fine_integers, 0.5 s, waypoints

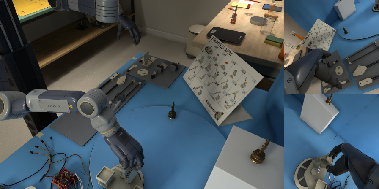R 710 -210 184, -1 -6 -100, 100 -3 0, 27, tips 15 25 124, 24 68 125, 6 68 126, -10 40 66, -22 39 59. L 317 393 252, 0 0 -100, -100 0 0, 96, tips 15 12 123, 21 -106 124, 4 -106 125, -13 -107 122, -28 -104 102. Base. Camera 951 -543 816, -38 66 -65, 87 50 -1
70980,-21019,18407,22286,21604,-694,2738,1511,2542,12420,2368,6769,12527,612,6792,12557,-976,4022,6601,-2152,3941,5923,31675,39281,25176,-22188,22191,7,9600,1503,1198,12309,2111,-10565,12424,399,-10619,12530,-1256,-10691,12154,-2815,-10437,10222,0,0,0

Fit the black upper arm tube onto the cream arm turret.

62050,-14623,18304,15172,27175,-715,3429,1511,2242,12420,2368,7169,12527,612,7192,12557,-980,4008,6593,-2092,3894,5954,31698,39271,25172,-22186,22190,5,9600,1502,1196,12309,2112,-10563,12425,399,-10616,12531,-1257,-10692,12153,-2816,-10435,10223,-10,11,-2
